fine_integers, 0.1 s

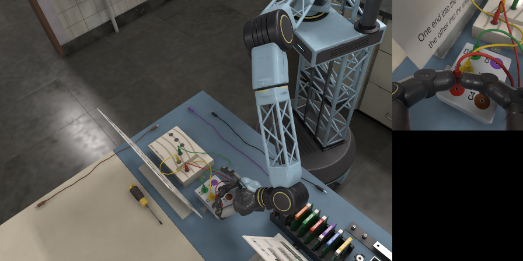R 682 515 90, 60 -58 -55, -72 -69 -5, 4, tips 0 -15 159, 30 99 175, 0 12 160, -30 99 175. Base. Camera 817 1085 1157, -12 -63 -77, -93 34 -13
68223,51523,8969,22961,-10076,12621,378,0,-1513,15880,3034,9938,17496,0,1195,16022,-3034,9938,17494,0,0,0

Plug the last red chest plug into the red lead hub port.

67905,51810,7932,22896,-9943,12590,0,0,-113,14954,3034,9930,17502,0,-899,14721,-3034,9920,17505,0,3,0
